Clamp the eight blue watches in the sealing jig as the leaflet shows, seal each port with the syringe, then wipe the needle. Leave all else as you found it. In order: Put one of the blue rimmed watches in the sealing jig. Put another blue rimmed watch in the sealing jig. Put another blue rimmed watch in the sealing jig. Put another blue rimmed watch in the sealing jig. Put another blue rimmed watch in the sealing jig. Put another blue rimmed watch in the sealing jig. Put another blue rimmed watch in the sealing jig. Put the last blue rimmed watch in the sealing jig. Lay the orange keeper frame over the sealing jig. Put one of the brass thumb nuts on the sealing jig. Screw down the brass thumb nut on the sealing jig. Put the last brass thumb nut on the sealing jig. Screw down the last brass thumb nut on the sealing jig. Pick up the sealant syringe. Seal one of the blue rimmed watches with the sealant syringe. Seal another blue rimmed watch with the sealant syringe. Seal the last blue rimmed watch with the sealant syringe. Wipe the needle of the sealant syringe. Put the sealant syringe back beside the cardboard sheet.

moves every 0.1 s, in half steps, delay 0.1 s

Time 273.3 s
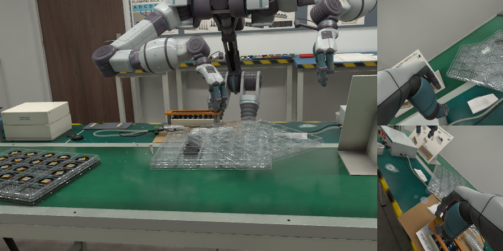C516 R518590631500600500532500405018t521539653i534579655m509575654e400545695 L605559579500600500517500599030t522477653i522407655m509446592e697481678

R500502500500442502500i500501500m500502500
R500500500500422500500t500496500i500504500m500505500e460428496
R500500500500416498500m500506500
R500498498502420498500i500502500
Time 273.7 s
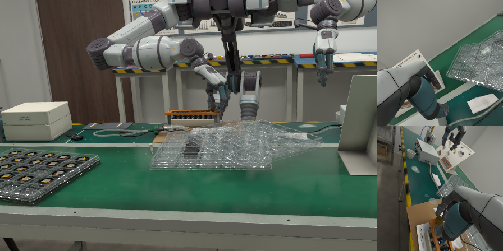C516 R518590631498600500569501427024t521536653i534582655m509580654e395537695 L605559579500600500517500599030t522477653i522407655m509446592e697481678

R500498498502422498500t500498500m500503500
R500498500502422498500t500498501e502440463
R500500500502424498500i500501500e513448456
R500498498504424499500
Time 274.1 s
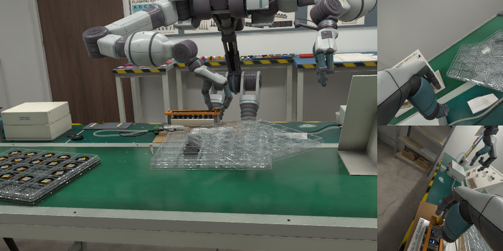C516 R517590631499600499597501475029t521533653i534583655m509584654e393523689 L605559579500600500517500599030t522477653i522407655m509446592e697481678

R501498496504422499500e538504455
R502500498502418500500t500503500i500498500m500498500
R502500500502414500500t500506500i500495500m500496500
R502498500502418500500m500496500
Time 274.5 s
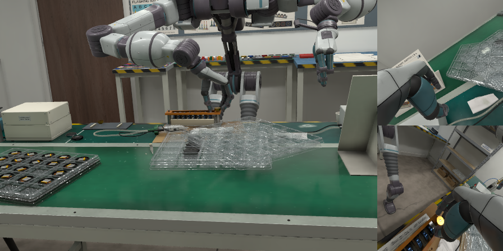C516 R517590631500600499595501531028t521534653i534583655m509583654e399522680 L605559579500600500517500599030t522477653i522407655m509446592e697481678

R504498499502446500500t500505500i500495500m500499500
R502500500502476502500t500501500i499500500
R500500500t500504499i499498500m500498500
R500500500500498502500t501505498i499498499m500497499
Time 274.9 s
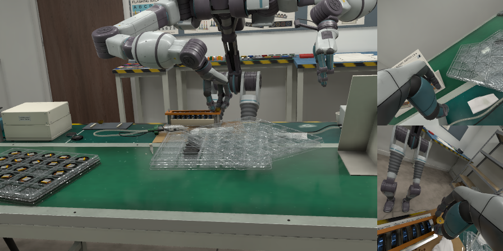C516 R518590631500600500580500560020t521538654i534578655m509581654e407523673 L605560579500600500517500599030t522477653i522407655m509446592e697481678

Rt501506498i500497499m500497499
Rt500503499
R502500500500504500500i500499500
R500498502500520500500m500498500e484496513
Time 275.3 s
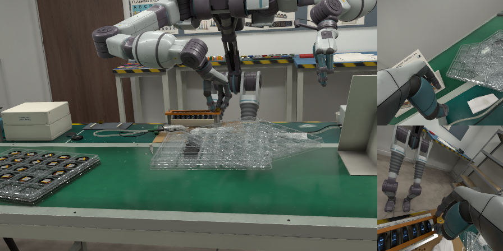C516 R518590631499600500580501560018t522540653i534577654m509579654e407523672 L605560579500600500517500599030t522477653i522407655m509446592e697481678

R500498502500538500500t500504499
R500500502500548498500
R500500502500550498500e465498536
R500500502500550498500t501505499i500499500
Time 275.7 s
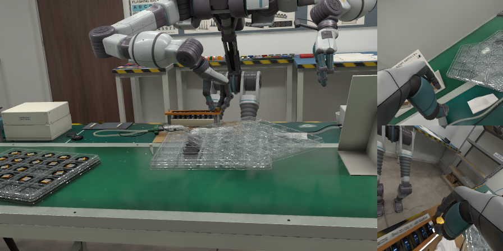C516 R518590631499600500593501537017t520540653i533577654m509579654e403522677 L605559579500600500517500599030t522477653i522407655m509446592e697481678

R502500500500544498500t502505499m500498499
R500500502500526498500i500498499
Rm500498499
hold
